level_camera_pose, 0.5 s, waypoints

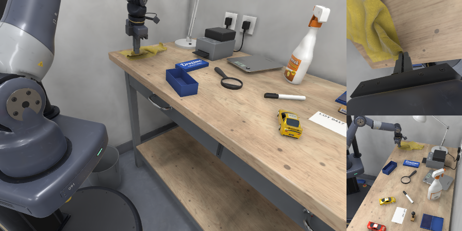R -159 273 875, -11 98 15, 60 19 -78, 2. Camera 1224, 2 59 81, 100 -4 0
R460568469489598515560519422002

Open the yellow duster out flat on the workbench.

R472572454476592531556539427004
